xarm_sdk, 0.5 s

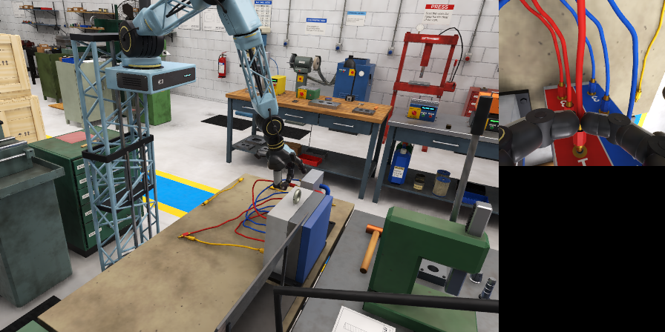R 701 -10 174, 26 28 -92, 15 94 32, 0, tips 0 -15 158, 30 95 177, 0 9 161, -30 94 176. Base. Camera 925 -1160 746, -29 87 -40, 94 34 5
arm.set_servo_cartesian([701.5, -9.7, 174.3, 160.8, 11.6, 167.2])
arm.set_gripper_position(2)
arm.move_thumb(0.0, -14.8, 158.1)
arm.move_index(30.3, 94.7, 176.5)
arm.move_middle(0.0, 8.9, 161.0)
arm.move_ring(-30.3, 93.8, 176.3)
base.move(0.0, 0.0, 0.0)

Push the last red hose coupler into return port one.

arm.set_servo_cartesian([713.0, -8.3, 171.4, 160.7, 11.6, 167.2])
arm.set_gripper_position(0)
arm.move_thumb(0.0, -9.8, 155.1)
arm.move_index(30.3, 94.5, 176.7)
arm.move_middle(0.0, 0.7, 155.9)
arm.move_ring(-30.3, 94.7, 176.1)
base.move(0.1, 0.0, 0.0)
